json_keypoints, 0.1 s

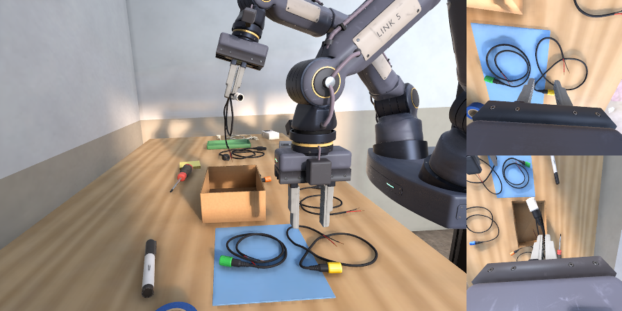R 602 158 272, 28 19 -94, 94 12 30, 3. L 457 377 66, 0 0 -100, -99 -12 0, 40. Camera 543 812 289, 9 -97 -25, -100 -8 -4
{"right": {"points": [568.6, 135.8, 385.3, 590.9, 157.0, 268.7, 613.1, 159.9, 275.8]}, "left": {"points": [457.3, 377.3, 185.8, 427.5, 373.4, 65.8, 487.0, 380.4, 65.8]}}

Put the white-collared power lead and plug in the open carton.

{"right": {"points": [578.4, 147.0, 379.6, 612.5, 175.8, 267.8, 631.3, 177.1, 275.8]}, "left": {"points": [457.3, 377.1, 185.9, 427.5, 373.1, 65.9, 487.0, 380.2, 65.9]}}
